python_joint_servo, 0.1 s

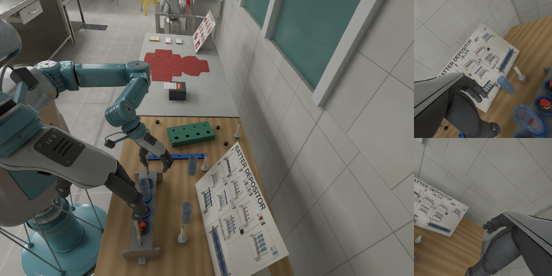R joints 121 31 -50 73 66 -114 32, 553 -250 543, 0 0 -100, 100 0 0, 96, tips 15 -12 123, 21 106 124, 4 106 125. L joints 99 30 -85 115 54 -89 82, 514 73 222, 1 -1 -100, -100 3 -1, 55, tips 15 -12 124, 24 -82 126, 6 -82 125. Torso joints 260. Base. Camera 707 -406 856, -4 73 -69, 98 16 11
right.servo_j([2.106, 0.543, -0.874, 1.268, 1.148, -1.996, 0.550])
right.gripper.move(0.096)
right.move_thumb(0.015, -0.012, 0.123)
right.move_index(0.021, 0.106, 0.124)
right.move_middle(0.004, 0.106, 0.125)
left.servo_j([1.720, 0.526, -1.491, 2.006, 0.941, -1.545, 1.437])
left.gripper.move(0.055)
left.move_thumb(0.015, -0.012, 0.124)
left.move_index(0.024, -0.082, 0.126)
left.move_middle(0.006, -0.082, 0.125)
torso.move(0.260)
base.move(0.000, 0.000, 0.000)

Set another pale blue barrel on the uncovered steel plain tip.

right.servo_j([2.103, 0.544, -0.874, 1.270, 1.148, -1.996, 0.551])
left.servo_j([1.680, 0.697, -1.493, 1.985, 0.957, -1.338, 1.165])
left.move_thumb(0.015, -0.011, 0.124)
